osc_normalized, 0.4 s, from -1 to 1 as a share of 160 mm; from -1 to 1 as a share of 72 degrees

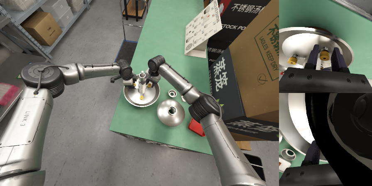R 596 -49 92, -17 10 -98, 49 87 1, 33. L 580 78 92, 1 -19 -98, 100 2 0, 33. Base. Camera 221 4 716, 43 3 -90, 6 -100 0

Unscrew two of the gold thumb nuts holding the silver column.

[-0.050, -0.039, 0.001, -0.004, 0.004, -0.663, 0.29, 0.061, -0.028, 0.002, 0.001, 0.002, -0.659, 0.29, 0.000, 0.000, 0.000]
